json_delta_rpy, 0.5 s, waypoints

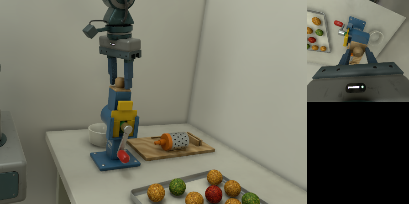R 421 21 232, 17 7 -98, -35 94 1, 46. Camera 96 -673 374, 52 82 -24, 86 -50 12

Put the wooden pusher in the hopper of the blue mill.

{"arm": {"position": {"x": -4.0, "y": -1.7, "z": 21.8}, "grip": 0.47}}
